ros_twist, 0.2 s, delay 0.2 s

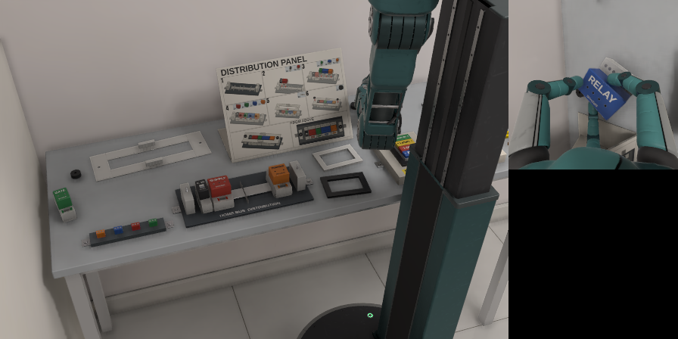R -166 -489 82, -38 -51 -77, 47 61 -64, 46, tips 0 -27 150, 29 17 152, -29 17 152. Base. Camera 640 971 1159, -20 -74 -64, -96 28 -2

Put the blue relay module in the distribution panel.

twist: {linear: {x: 0.031, y: 0.050, z: 0.134}, angular: {x: -0.08, y: -0.56, z: -0.42}}
gripper: {position: 0.031}
thumb: {thumb_x: 0.000, thumb_y: 0.000, thumb_z: 0.000}
index: {index_x: 0.000, index_y: 0.000, index_z: 0.000}
middle: {middle_x: 0.000, middle_y: 0.000, middle_z: 0.000}
cmd_vel: {linear: {x: 0.000, y: 0.000}, angular: {z: 0.00}}
